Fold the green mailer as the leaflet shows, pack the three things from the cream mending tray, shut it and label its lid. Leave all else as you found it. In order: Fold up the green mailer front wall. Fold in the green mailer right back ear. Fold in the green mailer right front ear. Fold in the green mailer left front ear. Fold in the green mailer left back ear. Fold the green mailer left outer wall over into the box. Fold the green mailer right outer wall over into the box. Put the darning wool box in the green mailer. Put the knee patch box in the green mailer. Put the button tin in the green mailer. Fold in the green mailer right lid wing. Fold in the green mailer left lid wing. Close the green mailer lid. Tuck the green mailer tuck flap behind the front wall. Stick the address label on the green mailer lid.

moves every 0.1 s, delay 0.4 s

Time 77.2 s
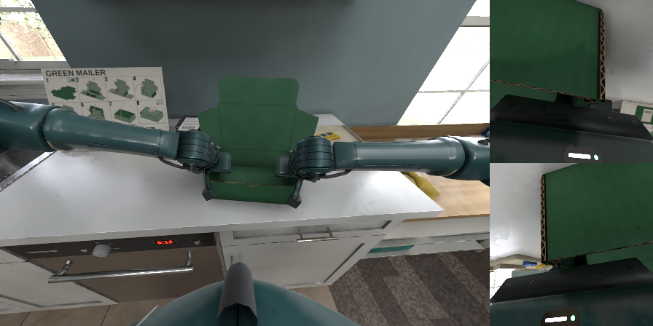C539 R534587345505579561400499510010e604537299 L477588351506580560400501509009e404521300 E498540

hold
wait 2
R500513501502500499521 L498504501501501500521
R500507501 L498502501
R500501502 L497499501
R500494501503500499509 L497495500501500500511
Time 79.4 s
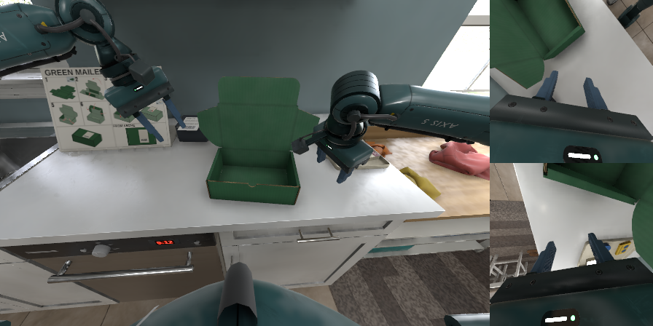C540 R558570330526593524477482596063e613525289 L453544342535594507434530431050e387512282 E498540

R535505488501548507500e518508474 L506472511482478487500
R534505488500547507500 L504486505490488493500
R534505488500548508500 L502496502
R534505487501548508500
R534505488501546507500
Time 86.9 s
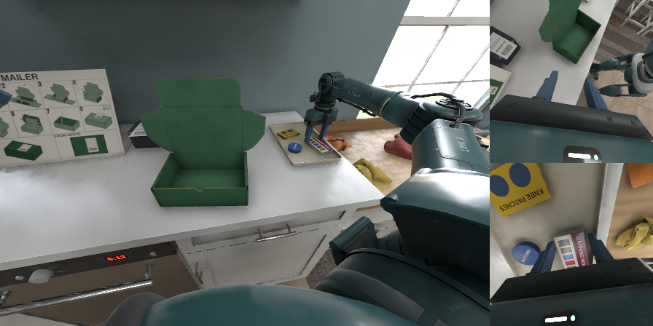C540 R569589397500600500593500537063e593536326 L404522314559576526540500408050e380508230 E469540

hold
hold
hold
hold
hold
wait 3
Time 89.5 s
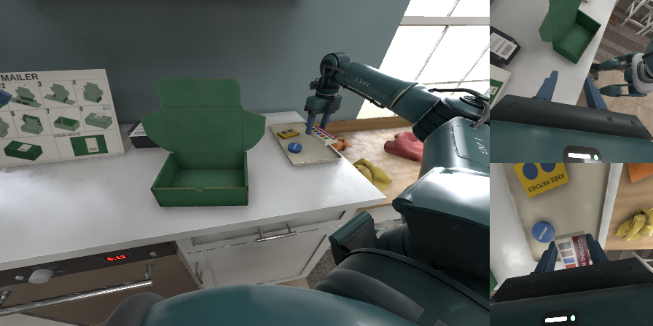C540 R560571385500600501590499543053e598532321 L404522314559576526540500408050e380508230 E469540

R473499460498449497500
R472499460498450497500e497495502
R471499460498450497500e497493503
R470498461499449498500
R466498462498449498500
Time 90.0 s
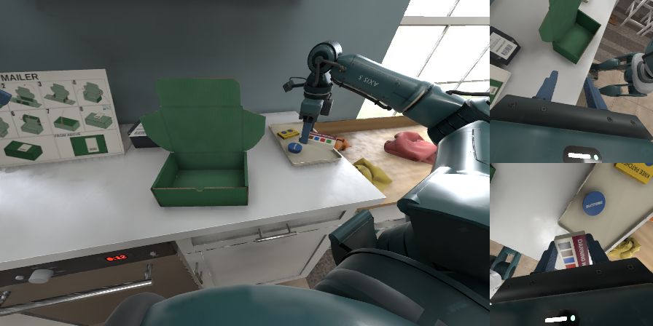C540 R545566361505600502532497595053e600533319 L404522314559576526540500408050e380508230 E469540

R459499464498450498500
R449500471498456499500
R440500479497462500500
R435500487497469500500e443485529
R433501493497476501500
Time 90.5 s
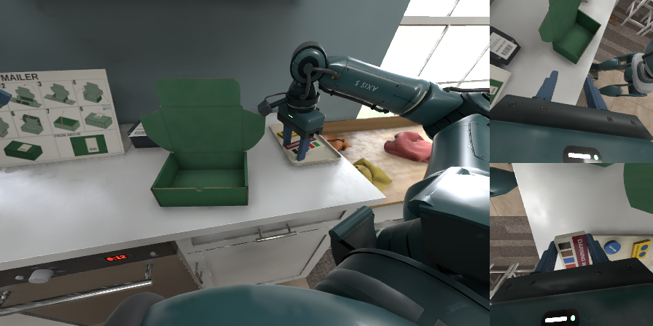C540 R528565340507600507443498582053e594529324 L404522314559576526540500408050e380508230 E469540

R433501496497479501500
R433501498497480502500
R433501498497481502500
R435503498497481502500
R442510499498483502500e447502499
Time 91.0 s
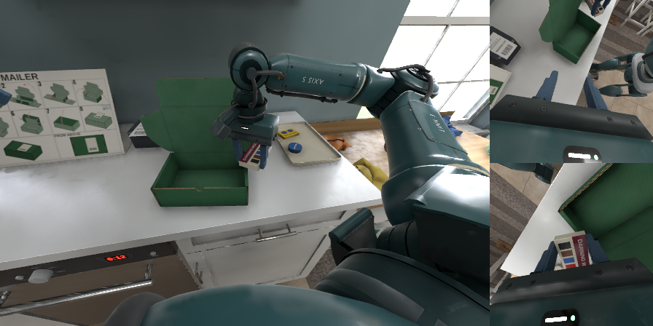C540 R499565332504600506408502538053e570523336 L404522314559576526540500408050e380508230 E469540

R454520501499487502500
R474534504500493501500
R490544505
R499541505500500501500
R501532503
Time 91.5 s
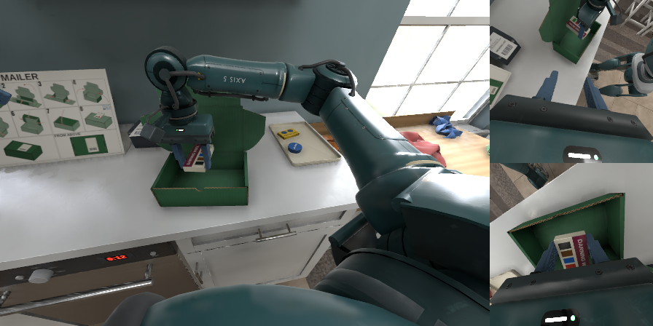C540 R465567330501600500400501503053e538523340 L404522314559576526540500408050e380508230 E469540

R501524502
R500518501
R500510500
R500504500500500500512
hold
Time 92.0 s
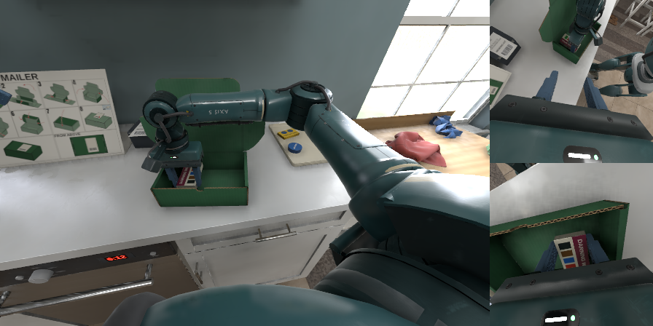C540 R458587332500600500400500497053e533534340 L404522314559576526540500408050e380508230 E469540

hold
hold
hold
hold
R500481499
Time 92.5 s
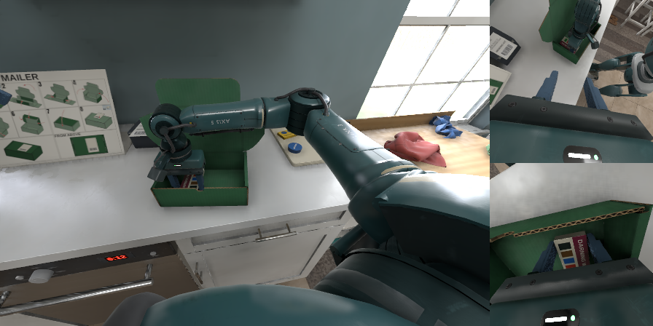C540 R458591332500600500400500497065e533535340 L404522314559576526540500408050e380508230 E469540

R500461497
R501447496
R506446496500501499507
R525460498501503499500
R547479500502506500500e545487502
R562492502503507500500
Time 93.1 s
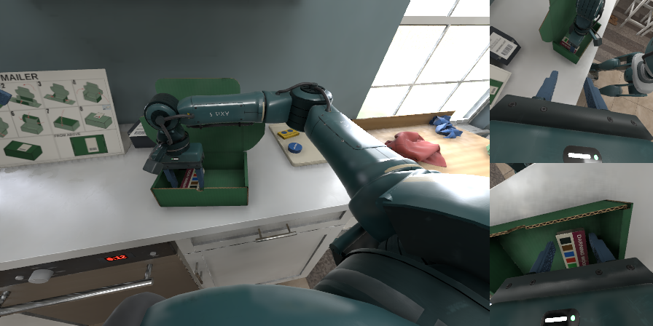C540 R458583331500600500400500497065e533531340 L404522314559576526540500408050e380508230 E469540

R567497503503508499500
R568500503502508499500
R568500503502508499500
R568500504502508499500
R568501506502509499500
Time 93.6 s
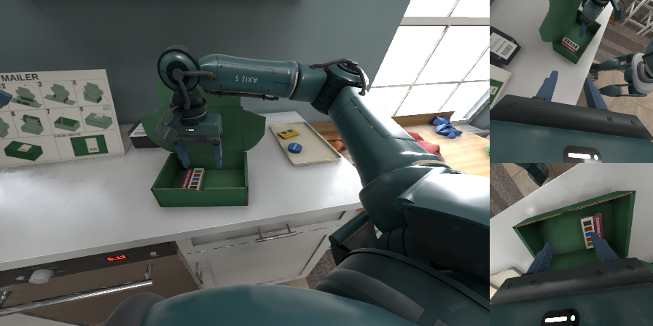C540 R479565331500600504400500505072e555523339 L404522314559576526540500408050e380508230 E469540

R566505514502510499500
R562509523502511499500
R556514534501513499500
R549517544501515499500
R541518552501516498500
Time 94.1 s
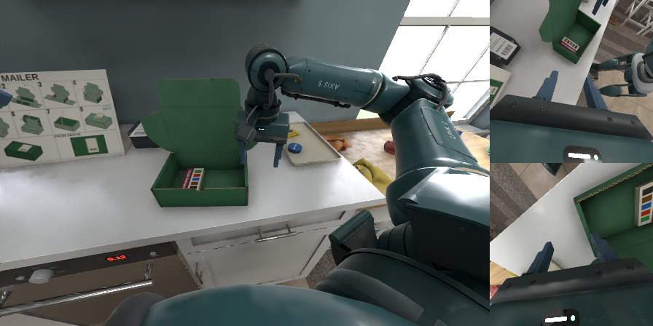C540 R515565334501600508402500521072e590530327 L404522314559576526540500408050e380508230 E469540

R533517556501516498500
R523512562502518497500
R514507566504519496500e478494520
R507503567505519496500
R503500569506520495500
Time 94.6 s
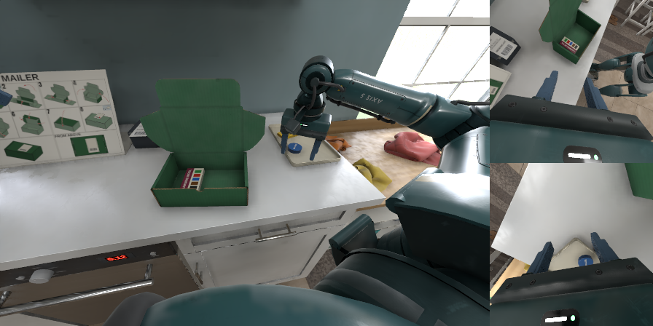C540 R541573356505599509411500545072e602535317 L404522314559576526540500408050e380508230 E469540

R501500566505519495500
R500500564505518495500
R501499555505516496500
R501499546505513497500
R500500528504508497500
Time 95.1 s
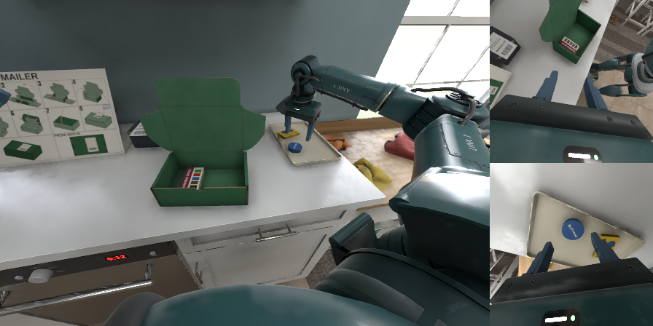C540 R546575391515598511432502574072e585532331 L404521314559576526540500408050e380508230 E469540

R499501512502503498500
hold
hold
R499513502501502500500
R498525503500503500500
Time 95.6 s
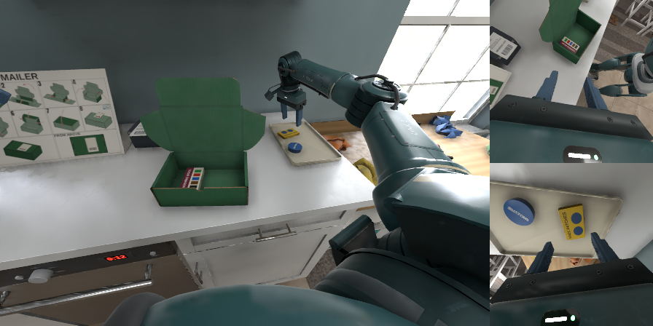C540 R547575413522597512451501587072e565530339 L404521314559576526540500408050e380508230 E469540

R498528503500503500500
R499522501
R500519500
R500517500
R500511500
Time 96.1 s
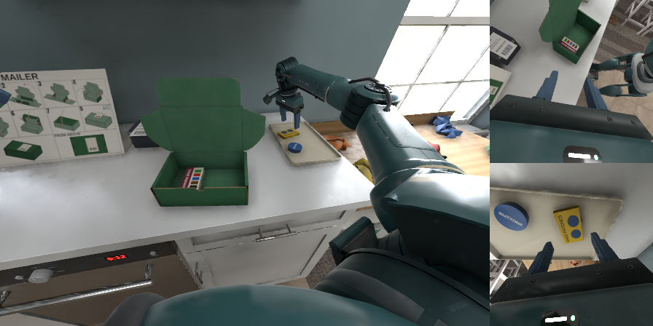C540 R546581414523597511453501588072e564534339 L404521314559576526540500408050e380508230 E469540

hold
hold
R500499500500500500468
hold
hold
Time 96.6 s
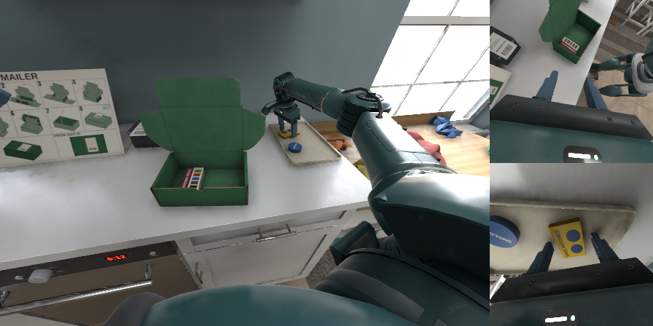C540 R546589414523597512454500589072e564536339 L404521314559576526540500408050e380508230 E469540

R499500500
hold
hold
hold
hold
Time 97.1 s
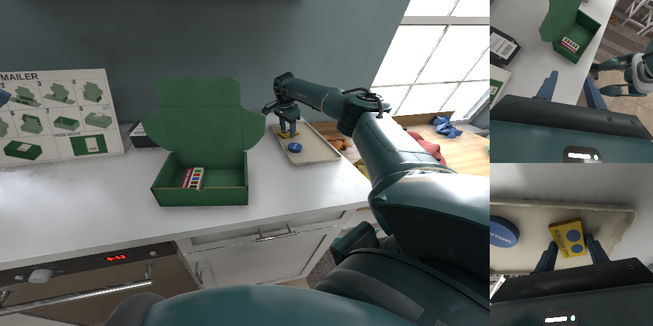C540 R546589414523597512454500589049e564536339 L404521314559576526540500408050e380508230 E469540

R500499500500500500490
R500489500
R500479500
R500475500
R500478500
R500486500
hold
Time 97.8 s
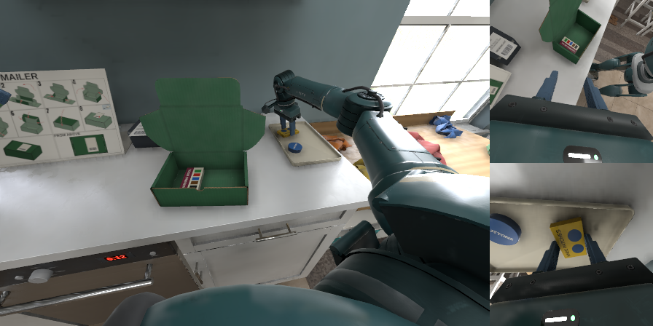C540 R546585414523597512454500589048e564535339 L404521314559576526540500408050e380508230 E469540

hold
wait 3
R502497483
R505495464
R508494450499503502500
R508495442498506504500
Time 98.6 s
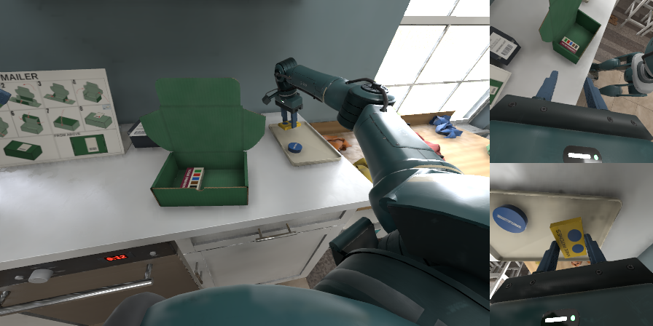C540 R546579414523597512454500589048e563532339 L404521314559576526540500408050e380508230 E469540

R508496437497508506500
R508497435496509507500
R506497434496510507500
R502496435497510506500
R493492436497510505500
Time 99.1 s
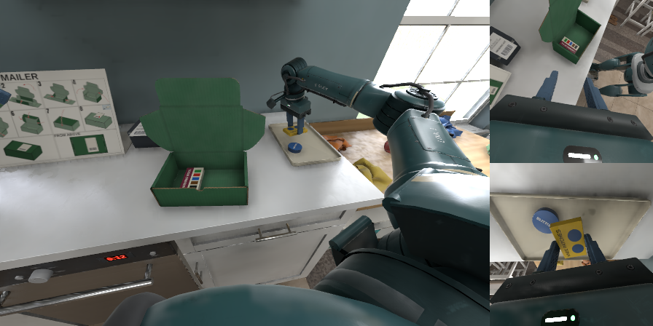C540 R549576392521597511459499591048e589533328 L404521314559576526540500408050e380508230 E469540

R483488438497509504500
R473485442498507502500
R466484446499506500500e493491507
R458485454499506499500
R451486462499506498500
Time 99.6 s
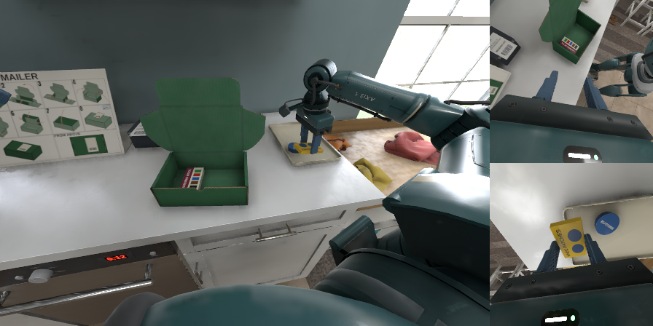C540 R549573358511599504475499597048e604535315 L404521314559576526540500408050e380508230 E469540

R443491474499505497500
R438494485500504496500e439477538
R436498494500504496500e434466529
R436499500501504496500e433462519
R436499503501504495500e429467512
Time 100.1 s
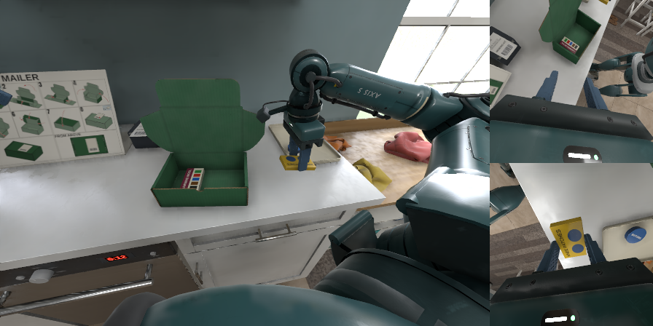C540 R528566333513599502486500599048e590529327 L404522314559576526540500408050e380508230 E469540

R437501503501504495500e429479507
R445509502501504496500
R456521502501503498500
R475534502501501499500
R491543501
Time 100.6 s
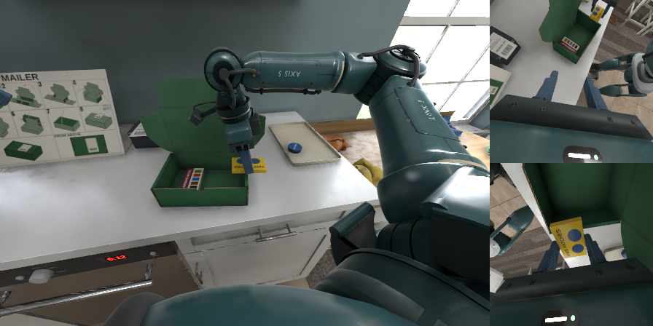C540 R498565331521598501492501600048e560515337 L404522314559576526540500408050e380508230 E469540

R499540500
R500531500
R500524500
R500519500
R500511500
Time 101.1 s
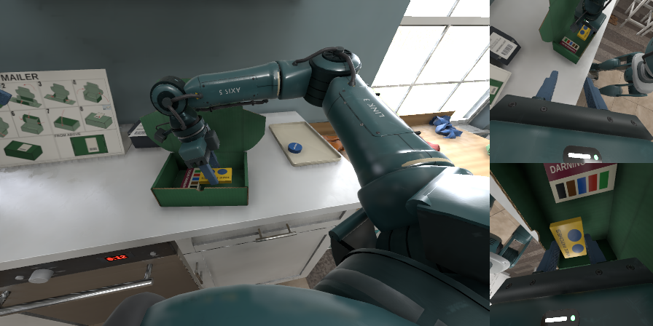C540 R479578332527596501497500600048e539518339 L404522314559576526540500408050e380508230 E469540

R501504500500500500512
hold
hold
hold
hold
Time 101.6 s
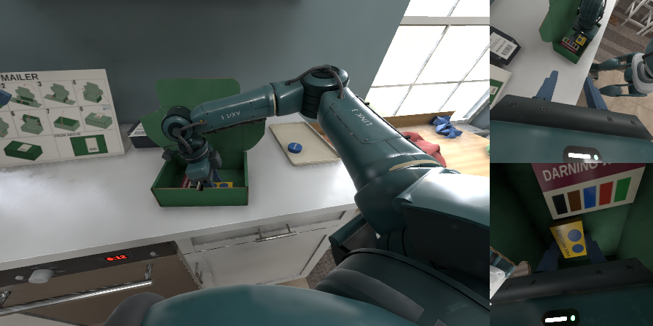C540 R479590332526597501497500600048e538524340 L404522314559576526540500408050e380508230 E469540

hold
R499482500
R499463500e503480496
R500450500e504474494
R504448500500500500515e508475494
R522459499499498502500
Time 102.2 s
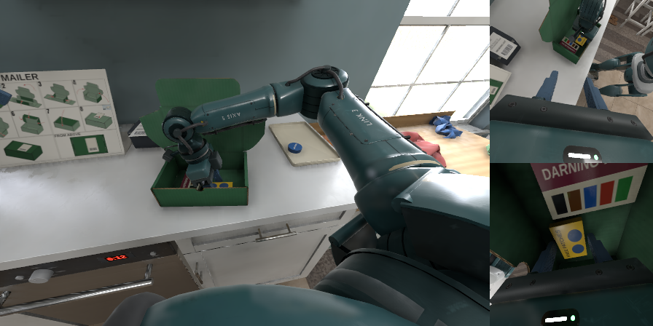C540 R479590331526596501497500600060e538523340 L404522314559576526540500408050e380508230 E469540

R541476498499496503500
R556490498499495504500
R561497498499495505500
R563500497499494505500
R562501498499494504500
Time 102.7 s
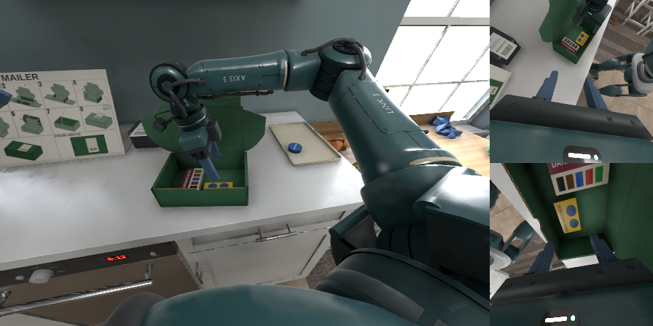C540 R483568331524597501495500600073e544514338 L404522314559576526540500408050e380508230 E469540

R562503504499494504500
R561505511499493504500
R557509522499492503500
R550514533499492501500
R543516543499491500500
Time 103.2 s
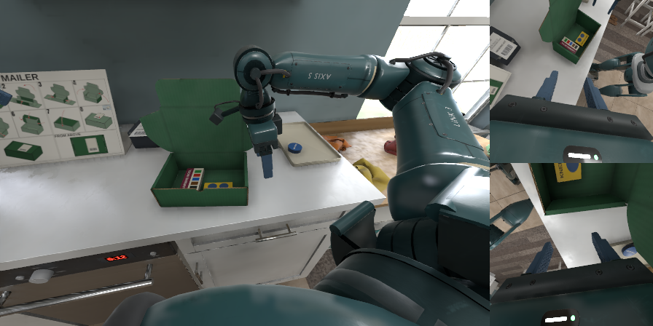C540 R514565331515599502485500599075e580520331 L404522314559576526540500408050e380508230 E469540

R537517551500490499500
R528516556501488497500
R519513560503485496500e489496511
R506508563504481493500e479489521
R496503562505479492500
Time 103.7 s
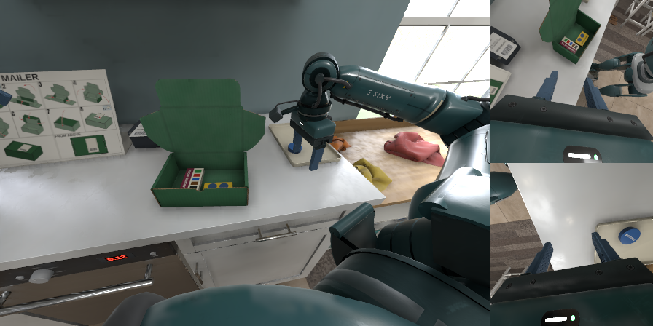C540 R544571347509600503469500595075e605534314 L404522314559576526540500408050e380508230 E469540

R491501552505481492500
R491500540505485494500
R494500523503491496500
hold
hold
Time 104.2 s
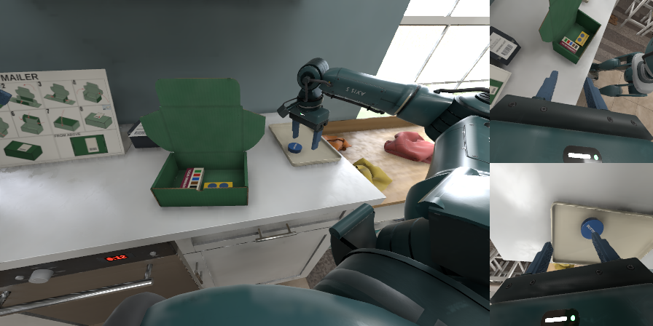C540 R549575376515598510445500583075e597530321 L404522314559576526540500408050e380508230 E469540

R500500500501500500500
hold
R500502500
R501513499
R502525498
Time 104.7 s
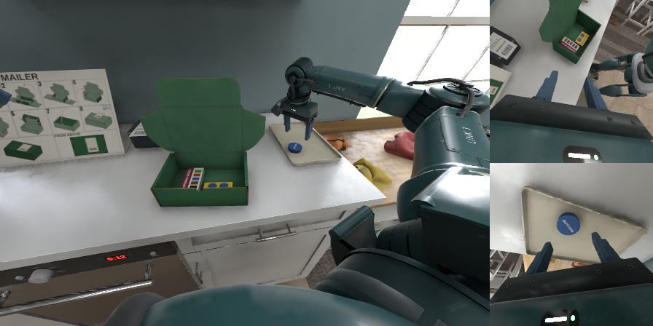C540 R547575386520597517433501574075e591529326 L404522314559576526540500408050e380508230 E469540

R502527497
R501522498
R500519499
R500517500
R500510500
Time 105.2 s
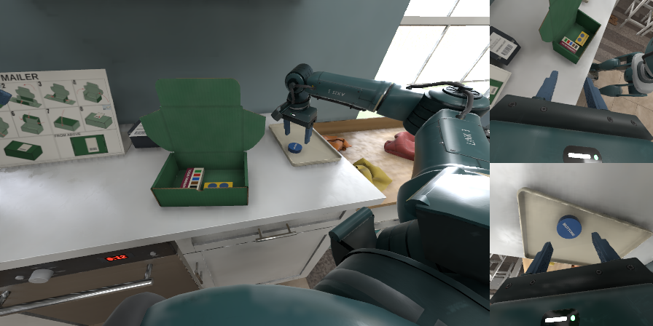C540 R547580386520597517433500575075e592530326 L404522314559576526540500408050e380508230 E469540

R500504500
hold
hold
R500499500500500500469
hold
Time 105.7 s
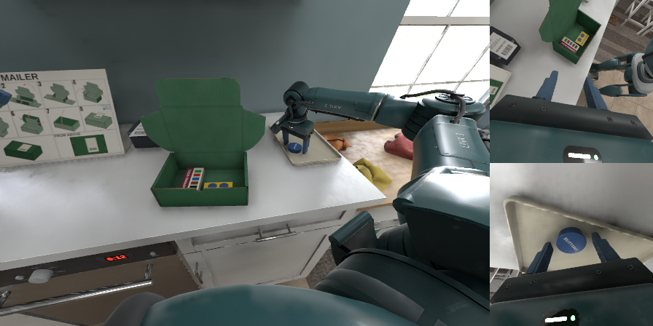C540 R547590385520597517433500575075e592533326 L404522314559576526540500408050e380508230 E469540

hold
hold
hold
hold
hold
